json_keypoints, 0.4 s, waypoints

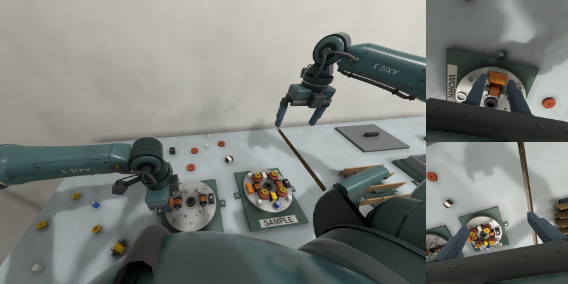R 380 -430 1023, 1 1 -100, -29 -96 -1, 110. L 341 28 869, 0 0 -100, 97 -23 0, 40. Base. Camera 107 -29 1298, 69 -26 -68, -35 -94 0
{"right": {"points": [378.9, -431.1, 1143.3, 398.6, -367.8, 1024.0, 361.5, -492.4, 1022.6]}, "left": {"points": [340.6, 28.1, 988.6, 369.9, 21.1, 868.6, 311.8, 35.0, 868.5]}, "base": [0.0, 0.0, 0.000]}

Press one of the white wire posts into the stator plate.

{"right": {"points": [378.9, -431.1, 1143.2, 398.6, -367.8, 1023.9, 361.5, -492.3, 1022.5]}, "left": {"points": [338.0, 76.5, 1018.6, 361.2, 67.4, 898.7, 315.6, 85.4, 898.5]}, "base": [-0.1, 0.1, 0.000]}
